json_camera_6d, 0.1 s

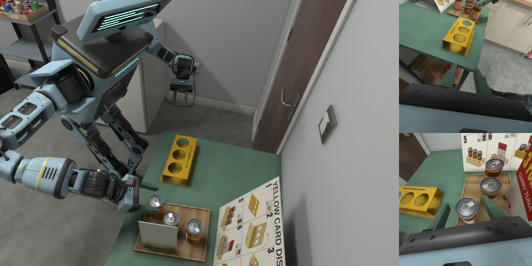R -154 229 873, 77 35 54, 15 71 -69, 76. L -97 -141 1232, -9 97 -21, -99 -10 -3, 40. Base. Camera 1723, 8 -70 -71
{"right": {"position": [-0.154, 0.229, 0.873], "rotation": [0.624, -0.608, -0.490, 0.155, 0.711, -0.685], "gripper": 0.076}, "left": {"position": [-0.097, -0.141, 1.232], "rotation": [0.046, -0.210, -0.977, -0.995, -0.100, -0.025], "gripper": 0.040}, "base": [0.000, 0.000, 0.000]}

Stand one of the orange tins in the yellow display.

{"right": {"position": [-0.153, 0.243, 0.889], "rotation": [0.624, -0.608, -0.491, 0.154, 0.712, -0.685], "gripper": 0.076}, "left": {"position": [-0.097, -0.142, 1.232], "rotation": [0.045, -0.210, -0.977, -0.995, -0.100, -0.025], "gripper": 0.040}, "base": [0.000, 0.000, 0.000]}
